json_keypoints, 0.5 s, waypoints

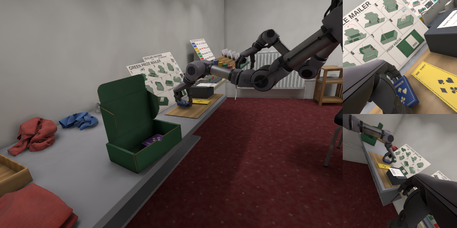R 526 -249 926, 12 13 -98, 69 70 18, 72, tips 15 3 124, 24 90 125, 5 91 125, -11 40 66, -27 38 60. L 713 190 811, 2 -1 -100, -99 13 -2, 66, tips 14 -2 125, 24 -82 125, 5 -82 125, -12 -42 56, -27 -39 52. Base. Camera 93 1041 1150, 61 -71 -36, -78 -61 -11
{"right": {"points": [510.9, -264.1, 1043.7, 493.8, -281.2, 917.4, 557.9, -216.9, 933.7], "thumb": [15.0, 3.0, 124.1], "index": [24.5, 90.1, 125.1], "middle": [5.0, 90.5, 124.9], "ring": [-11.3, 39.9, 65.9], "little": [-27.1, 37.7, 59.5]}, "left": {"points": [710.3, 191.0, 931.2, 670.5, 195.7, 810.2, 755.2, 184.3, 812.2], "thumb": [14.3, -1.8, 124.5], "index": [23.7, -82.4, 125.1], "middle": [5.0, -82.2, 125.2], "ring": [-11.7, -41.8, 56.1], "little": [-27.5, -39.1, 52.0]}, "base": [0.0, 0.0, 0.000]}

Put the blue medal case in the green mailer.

{"right": {"points": [511.1, -264.1, 1043.8, 494.2, -281.1, 917.5, 558.1, -216.9, 933.8], "thumb": [15.1, 2.9, 124.1], "index": [24.2, 89.6, 125.0], "middle": [5.0, 90.6, 124.9], "ring": [-11.3, 39.9, 66.0], "little": [-27.1, 37.7, 58.9]}, "left": {"points": [701.6, 198.1, 956.5, 669.3, 202.7, 835.7, 739.1, 191.4, 837.3], "thumb": [14.8, -15.0, 124.7], "index": [23.8, -77.1, 124.8], "middle": [5.0, -76.6, 123.5], "ring": [-11.6, -42.6, 55.9], "little": [-27.5, -40.3, 50.9]}, "base": [0.0, 0.2, 0.000]}
